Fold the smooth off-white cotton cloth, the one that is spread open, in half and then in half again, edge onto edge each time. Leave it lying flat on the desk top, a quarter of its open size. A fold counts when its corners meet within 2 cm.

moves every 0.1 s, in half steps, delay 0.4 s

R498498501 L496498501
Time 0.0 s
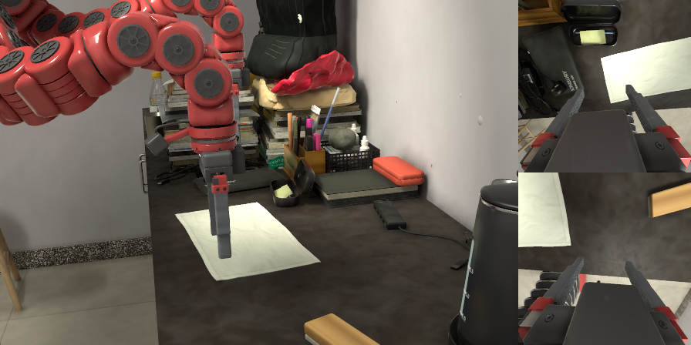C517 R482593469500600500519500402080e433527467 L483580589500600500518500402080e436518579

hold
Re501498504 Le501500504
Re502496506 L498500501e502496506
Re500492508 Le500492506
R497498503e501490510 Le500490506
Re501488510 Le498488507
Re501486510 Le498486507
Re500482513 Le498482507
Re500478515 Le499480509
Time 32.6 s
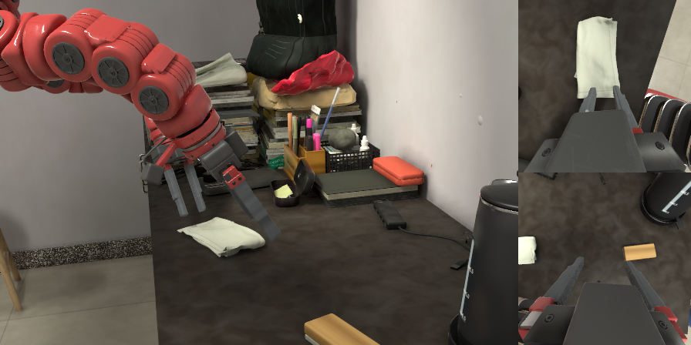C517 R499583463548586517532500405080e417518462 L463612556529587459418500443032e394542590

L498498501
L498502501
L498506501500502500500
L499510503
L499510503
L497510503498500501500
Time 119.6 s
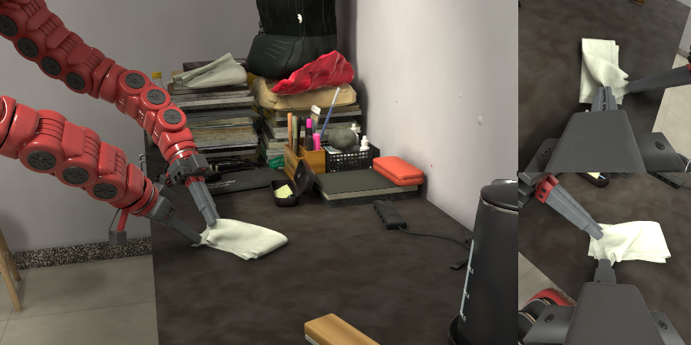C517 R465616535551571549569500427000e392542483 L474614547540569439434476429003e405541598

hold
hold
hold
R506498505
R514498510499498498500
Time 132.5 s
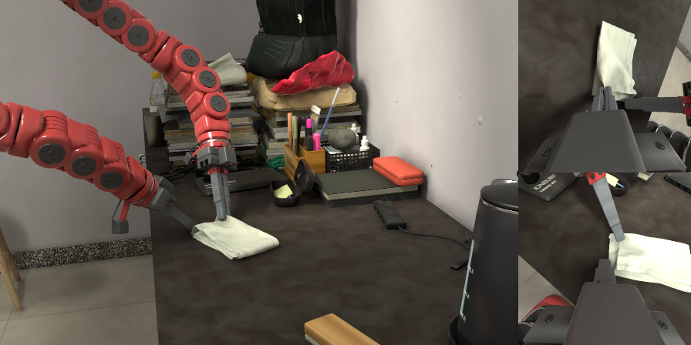C517 R463618552552571548569499427000e389547497 L478615556510581442438460433003e436524598

hold
R497496503
R493492504501498502500
R487484506
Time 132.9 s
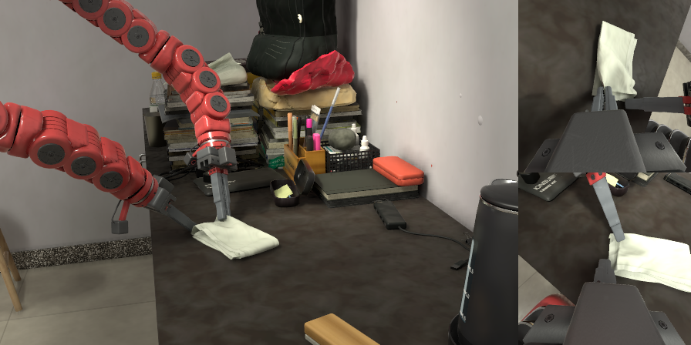C517 R463618552552570548569499427000e389547497 L478615556510581442438460433003e436524597

R485476505501498502500
R488470495
R497468482
R510476463
R525486452
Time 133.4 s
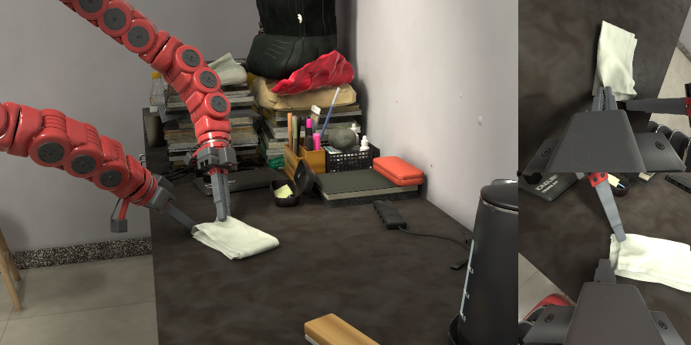C517 R462617552551571549569500428000e388547497 L478615556510581442438460433003e436524597

R536496447
R541502451
R535506464
R524508478
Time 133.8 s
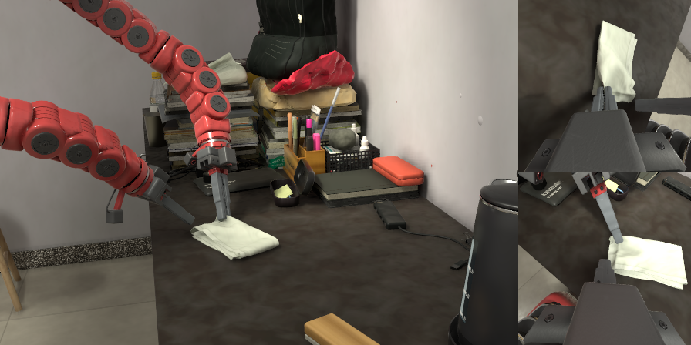C517 R461612550551571549569500428000e386545494 L478615556510581442438460433003e436524597

R513504490
hold
hold
hold
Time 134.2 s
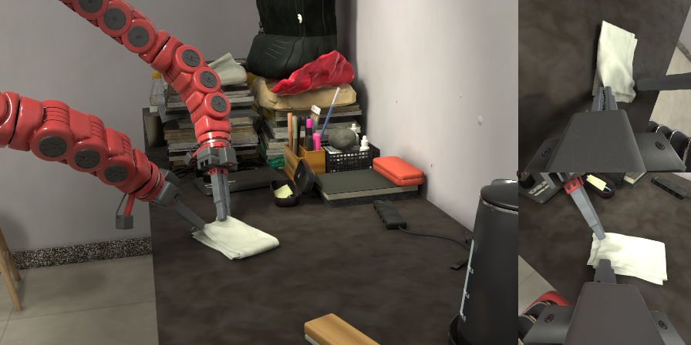C517 R467612542550571549570501428000e393542487 L478615556510581442438460433003e436524597

R489492512500502500500
R479486526499502498500
R470484539
R468488546
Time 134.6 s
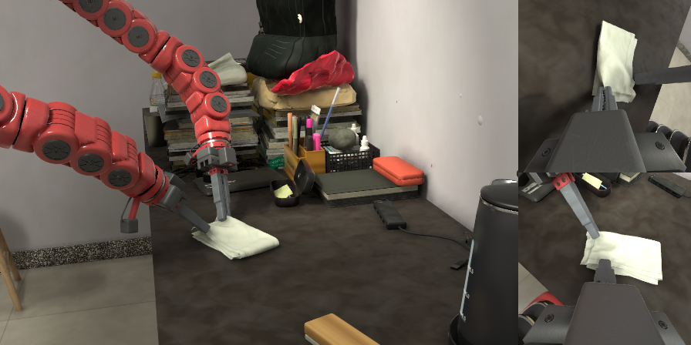C517 R470613540550571549569501428000e395542487 L478615556510581442438460433003e436524597

R470500539
R479506532
R488510516
R494512508
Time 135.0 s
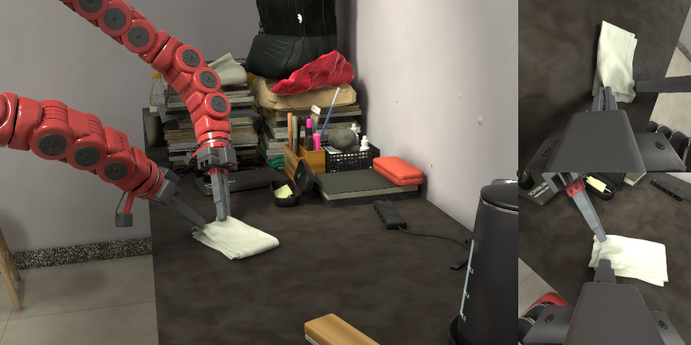C517 R466612544551571548569500427000e391543489 L478615556510581442438460433003e436524597

R499514498
R503512495
R506510494
R507510496
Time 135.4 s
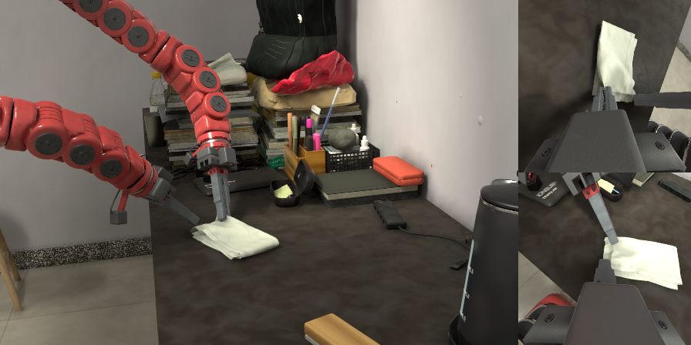C517 R463613549551571548569500427000e387545494 L478615556510581442438460433003e436524597

R506508498
R504506501
hold
hold
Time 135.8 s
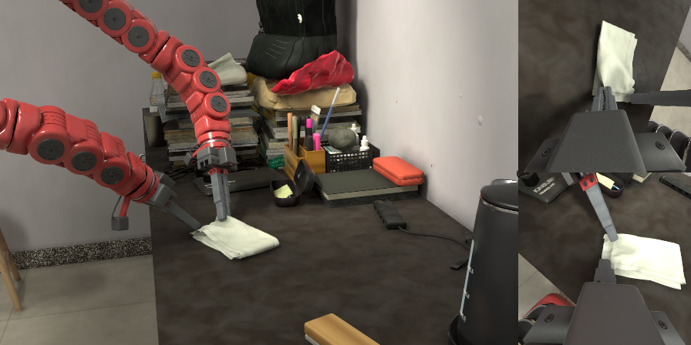C517 R464615549551571549569500427000e389545494 L478615556510581442438460433003e436524597

R498500501
hold
hold
hold
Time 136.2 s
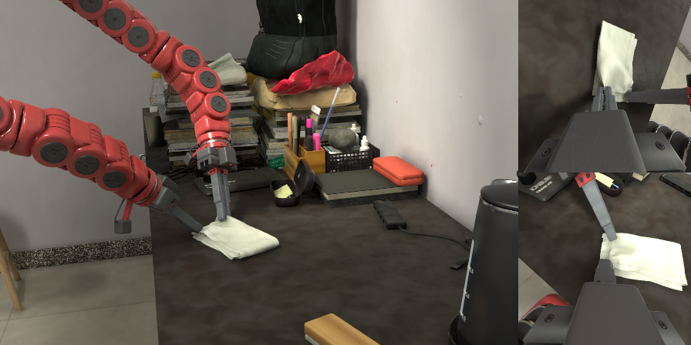C517 R465617548551571549569500427000e391545494 L478615556510581442438460433003e436524597

R498500501
R498502501
R498504501
hold
R497502499500502500500
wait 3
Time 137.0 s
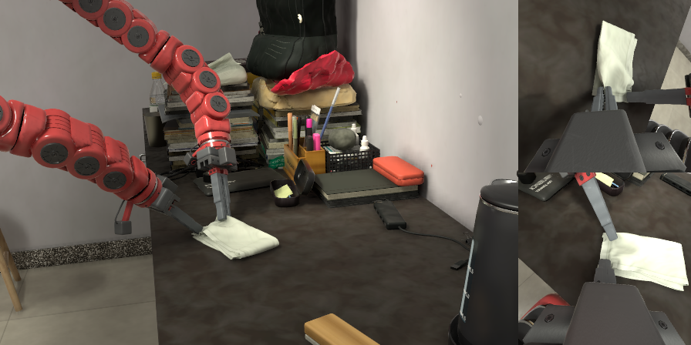C517 R465617549551571549569500427000e391546494 L478615556510581442438460433003e436524597

hold
R498504501 L496496501
L497496503500502500500
L495498504502502499510
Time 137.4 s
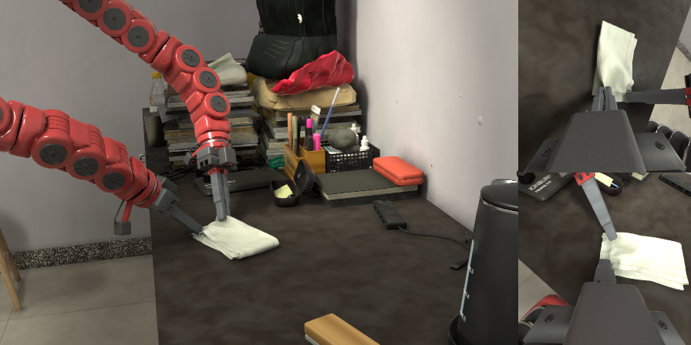C517 R465617549552570548568500427000e391546494 L478615556510581442438460433003e436524597

L497498503
hold
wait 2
L499492503e518480503
L500484508e537458505
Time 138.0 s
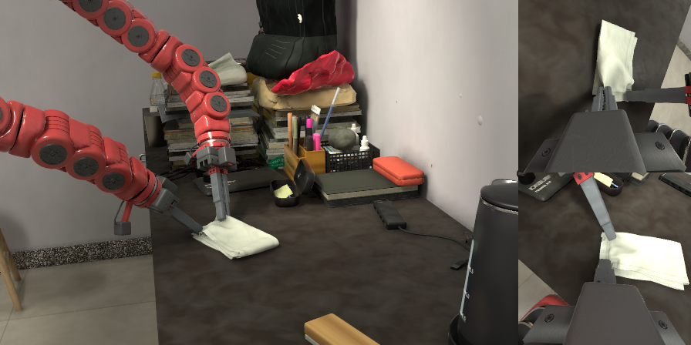C517 R465617549552570548568500427000e391546494 L478615556510581443437460433006e437523597

L498474515505500503500
L498466520511504503500
L494464521518506505500
L492466521518508505500
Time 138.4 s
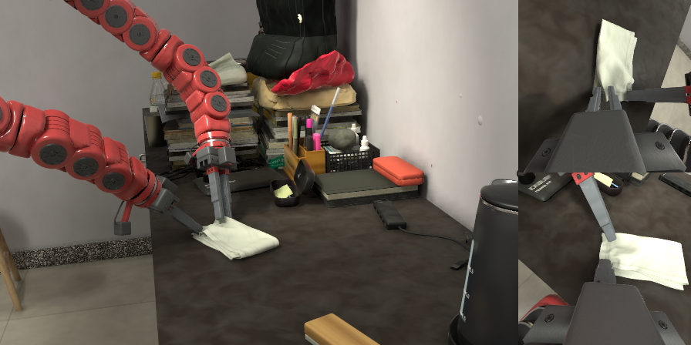C517 R465617549552570548568500427000e391546494 L477615556510581443437460433013e437523598

L494474514514506504500
hold
hold
hold
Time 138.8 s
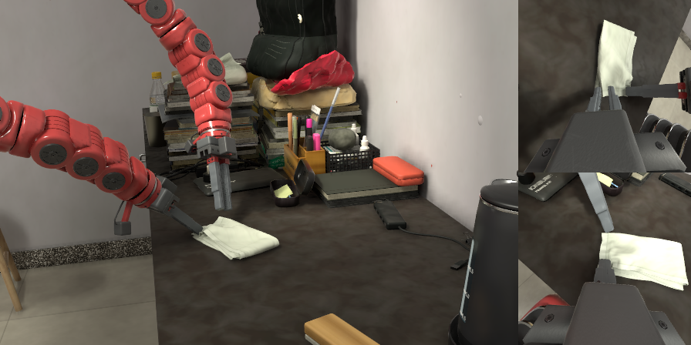C517 R465617549552570548568500427000e391546494 L477610560508585448436464432013e447510598

hold
hold
L493502485508500493487
L486508475517500488500
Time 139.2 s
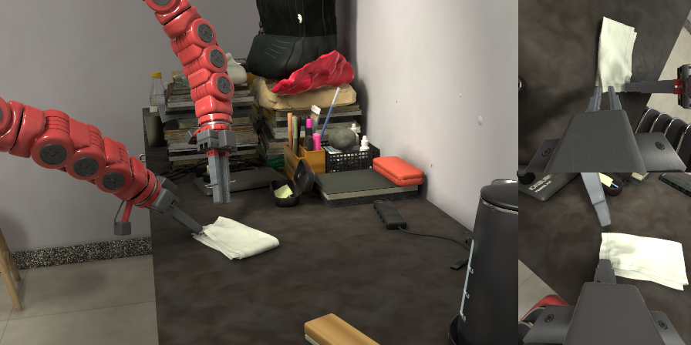C517 R465617549552570548568500427000e391546494 L477608561506587452435466431013e450504597

L480514469527502485500
L478518471531502484500
L478524476529502487500
L485526479525502486500
L490526487518500490500
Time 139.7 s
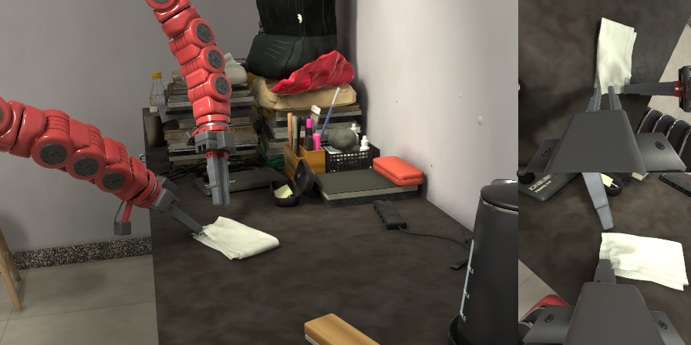C517 R465617549552570548568500427000e391546494 L476609559508589455434471430012e451502594

L494524494
L496522499
L496516501
L499510503
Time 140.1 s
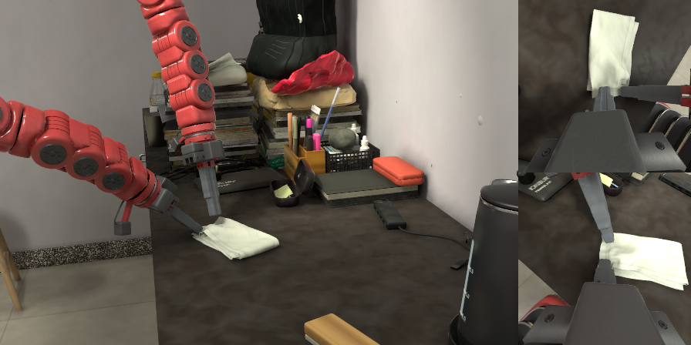C517 R465617549552570548568500427000e391546494 L474613554516594470432489428000e448501583

hold
hold
hold
hold
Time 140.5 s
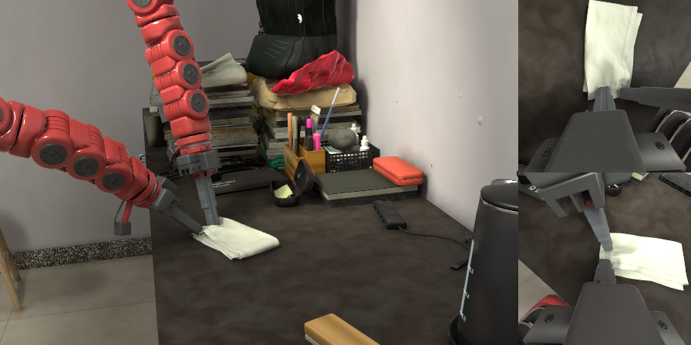C517 R465617549552570548568500427000e391546494 L472617553518595474432493427000e446505580

L500498500500502500500
hold
L498500501
L499500503
L503502503
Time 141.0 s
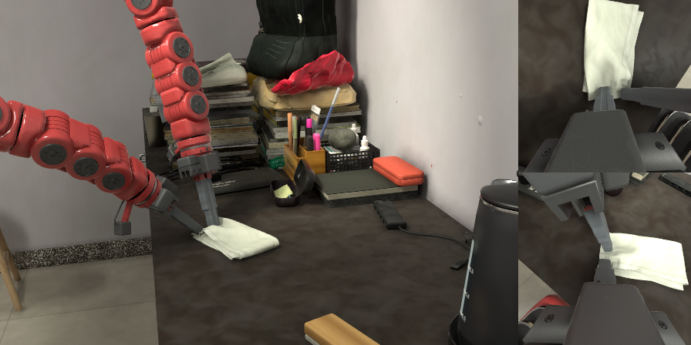C517 R465617549552570548568500427000e391546494 L473618553518595474432493427000e446505579

L508500506
L513500507
L514498510
L513500508
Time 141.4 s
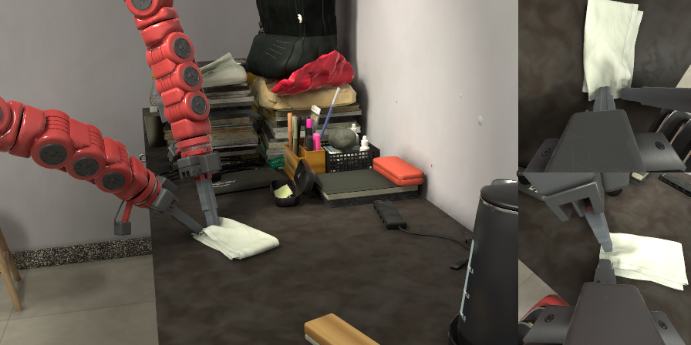C517 R465617549552570548568500427000e391546494 L473618553518595474431493428000e446506579

L514500510
L511500509
L514500510
L516500512
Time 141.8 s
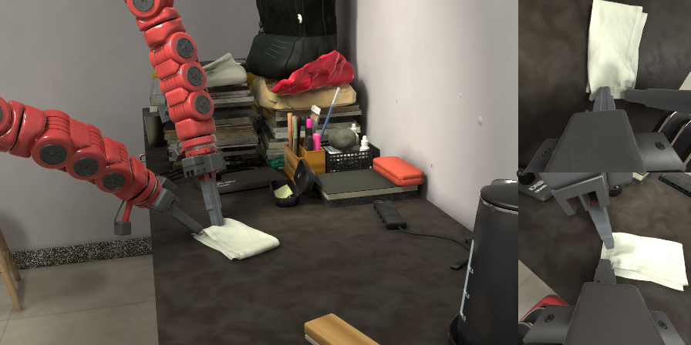C517 R465617549552570548568500427000e391546494 L475618554518595474431493428000e447506579

L516500512
L514500510
L511500509
hold
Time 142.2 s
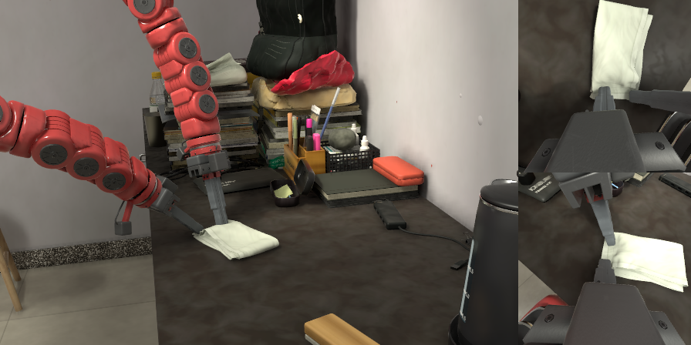C517 R465617549552570549568500427000e391546494 L477618556517595474431493428000e447507578

L504502505
hold
hold
hold
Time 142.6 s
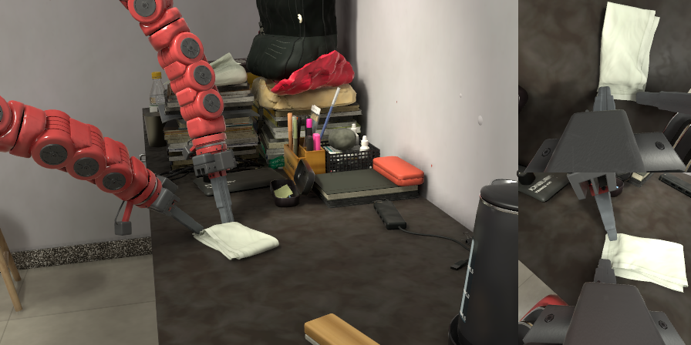C517 R465617549552570548568500427000e391546494 L480618557517595474431493428000e447508578

R495504497499498503500 L500494500
R494502495 L500488500
R492494494 L497478499499498498500
R491484492499500503500 L492470500
R492474488 L483466499497500497500
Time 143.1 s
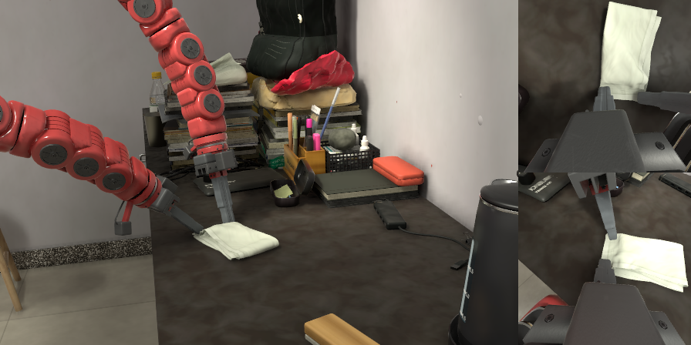C517 R465617549552570549568500427000e391546494 L480618557518595474431493428000e447508578

R496466487 L485466498496500495500
R506468479 L474476498496500493500
R518476469 L470482492493500492500
R530486461 L464488484493500490500
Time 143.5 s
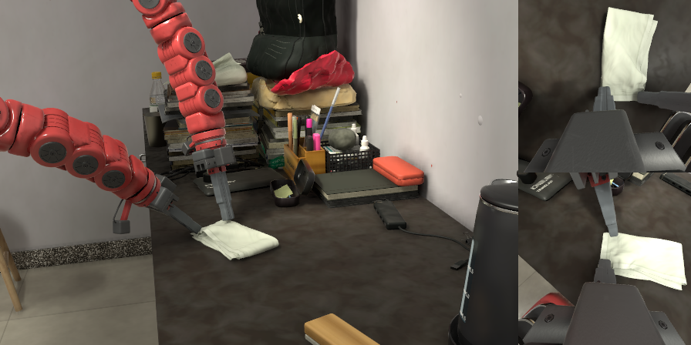C517 R464616548551571548569500428000e390545493 L480615557519595474432493427000e449504579

R543494457 L461492475491500490500
R551502455 L461496468490500488500
R553508456 L462498466490500488500
R551512467 L467500468491498490500
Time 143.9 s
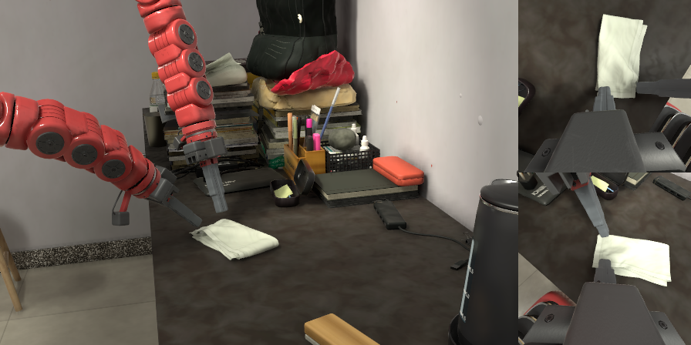C517 R466611544551571548569500427000e390543490 L476611556523593471431494428000e447500586

R537516476 L474500470493500492500
R524512488 L483500480
R511508495 L491500490497500497500
L497498497
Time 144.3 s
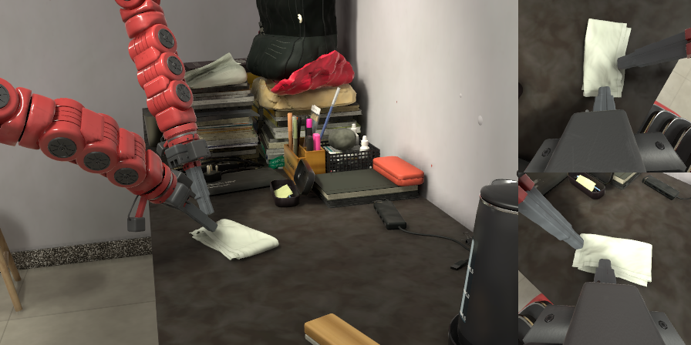C517 R475612536550571549569501428000e398540485 L469611551528590467431495428000e438504592

hold
hold
hold
R508494493 L497502497
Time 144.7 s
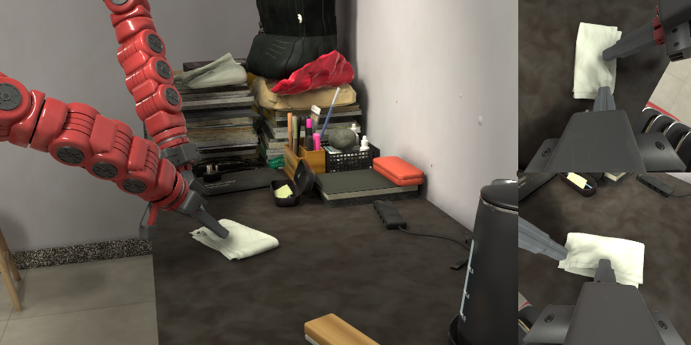C517 R479614534551571549569500428000e402541487 L467611548531588465431495428000e432507593

R518492484501500497500 L496508495
R530494474 L497516490
R531500471 L499520490
R530504474 L501522491
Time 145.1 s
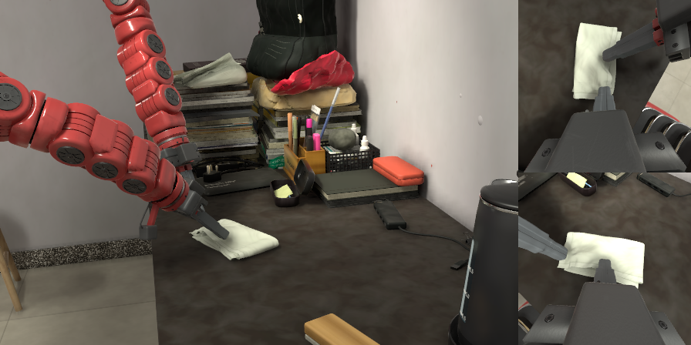C517 R479615534551571549569500428000e403541487 L467611548531588464431495428000e432508594

R525508480 L500520494
R513510488 L499516498
R505510494 L496512501
R499506498 L497506503
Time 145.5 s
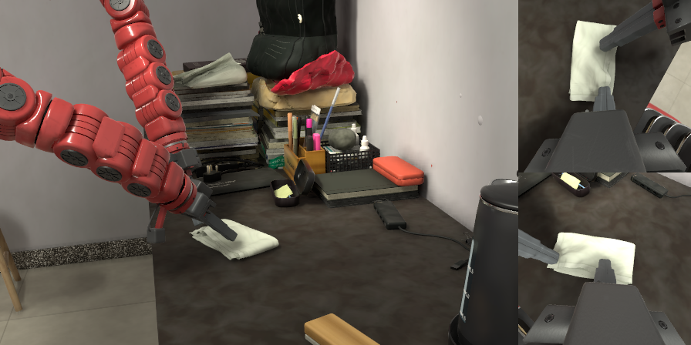C517 R484614530551570549569500428000e405541487 L467614546531588464431495428000e432510593

hold
R498498501 L499500503
hold
hold
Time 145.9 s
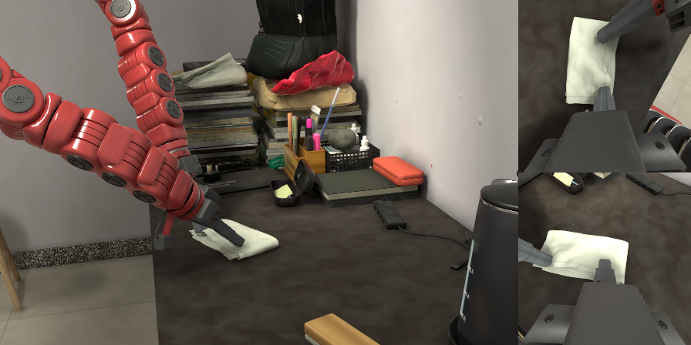C517 R486616527551570549569500428000e408542488 L467617545531588464431495428000e432513591

hold
L500500500
L500502500
L500504500
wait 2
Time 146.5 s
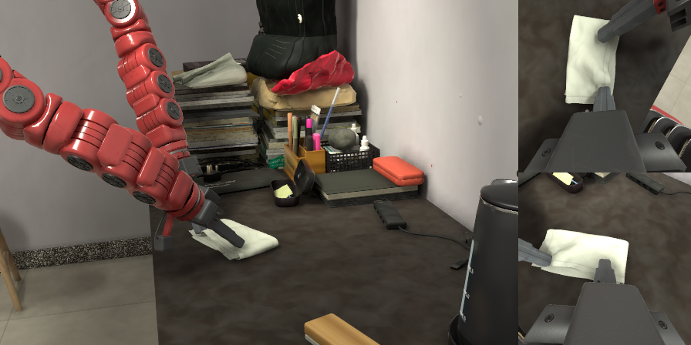C517 R486616527551570549569500428000e409542488 L467617546531588464431495428000e432514591

hold
hold
R500500500
R500502500
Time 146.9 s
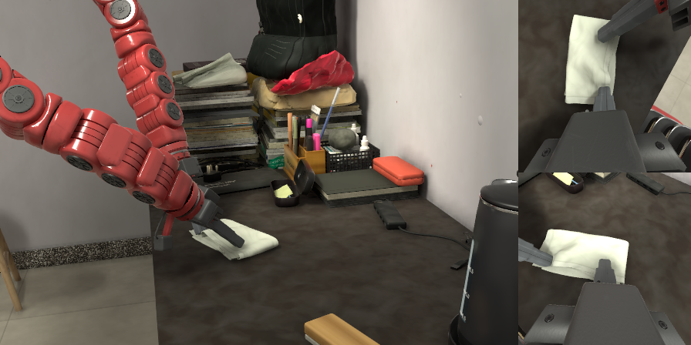C517 R486616527551570549569500428000e409542488 L467618546531588464431495428000e432514591

R500502500
R499500498498500501500
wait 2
R500500500
R503500497
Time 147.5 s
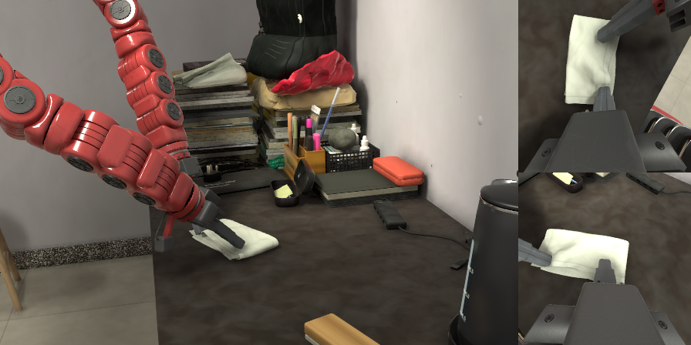C517 R486617527551570549569500428000e409542489 L467618546531588464431495428000e432514591

R506500494
R508498491
R507498489
R507500489
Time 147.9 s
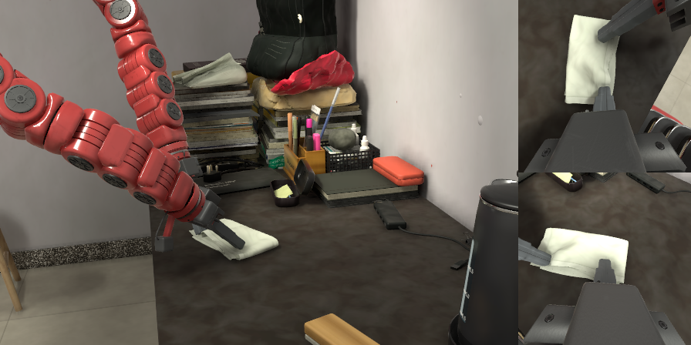C517 R486617527551571548569500428000e409542489 L467618546531588464431495428000e432514591

R507500489
R507500489
R506500492
hold
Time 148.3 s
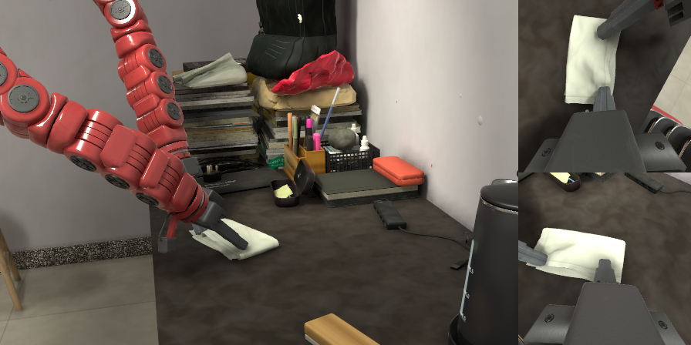C517 R488617526551571549569500428000e411542489 L467618546531588464431495428000e432514591

hold
hold
R500494500500502500500 L500502500503500501500
R498490501
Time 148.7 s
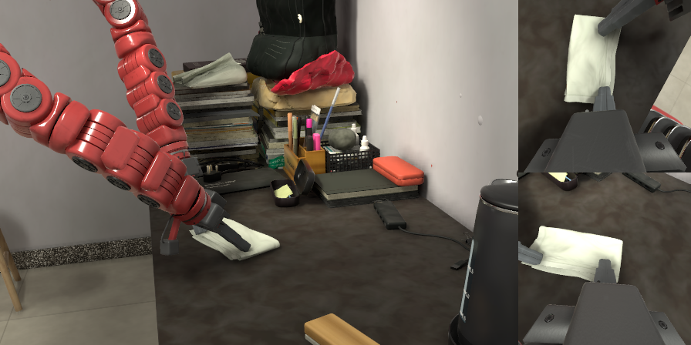C517 R489617524551571549569500428000e412542489 L467618546531588464431495428000e432514591

R496480501
R492472502500500500515 L500500500
R484466503 L498496501
R474462504500500500530 L498490501
R466462504 L499482503
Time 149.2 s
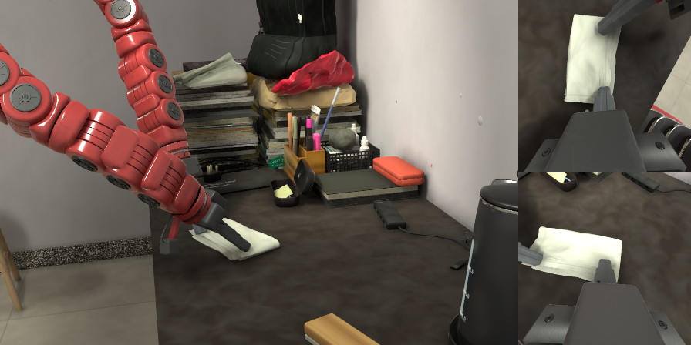C517 R489617524551571548569500427000e412541489 L467618546531588464431495428000e432514590

R457464509502500499525 L497472505500500500515
R450474509 L497464511
R450478514502498499500 L495460512500500500530
R453488510 L497460518
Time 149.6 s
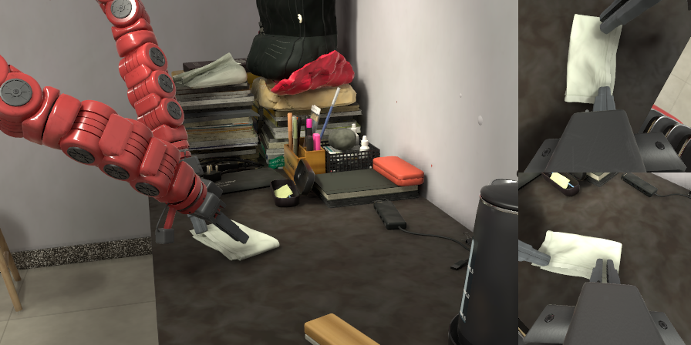C517 R488613524551571548568500427008e408539485 L467618546531589465431495428000e433513590

R465490509 L499462517500500500517
R474496504 L499470517
R484496501 L497482511
R492496502 L497490505
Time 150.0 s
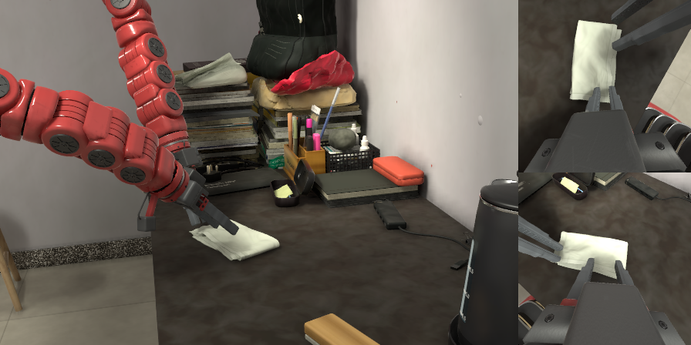C517 R479607525551571548568500427040e401537480 L467612547531589465431495427023e433508592

hold
hold
L498498501
hold
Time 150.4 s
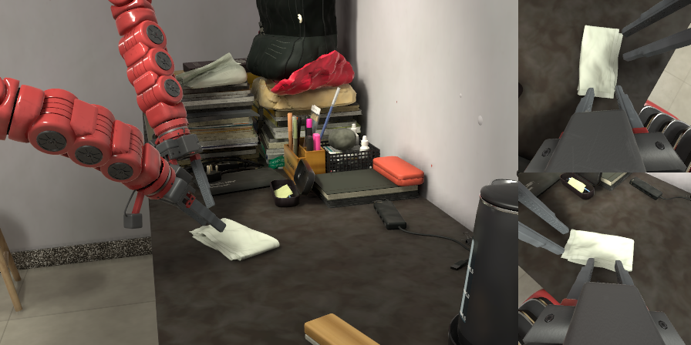C517 R475606526551571548568500427040e397536478 L467607550531589465431495427040e433503594

R497496499500500500540 L499496503500500500540
R492490496 L498488507498500501500
R487480493 L499480511497500499500
R480468489499500498500 L498478515
R475460487e480472471 L499484511
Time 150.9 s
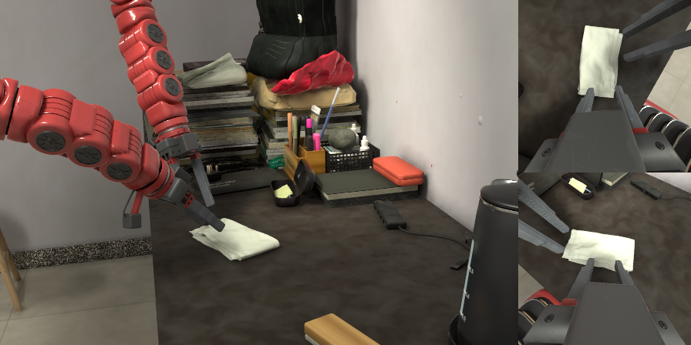C517 R474606527551571549569500427040e397536478 L467606550531589465431495427040e433502594

R472462486e482468468
R481474493
hold
R496496499
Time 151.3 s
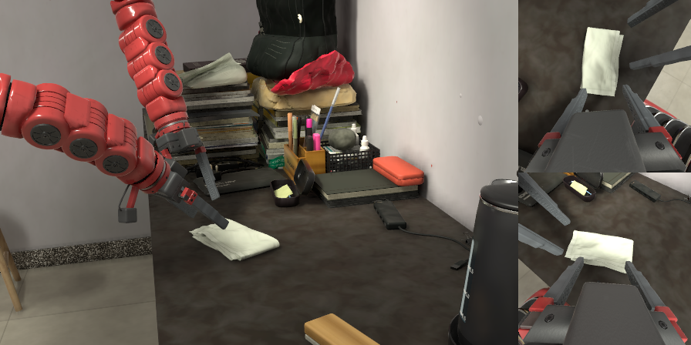C517 R473603526551571548569500427080e395534476 L467604551531588464431495427069e432500596

hold
hold
hold
R490486495
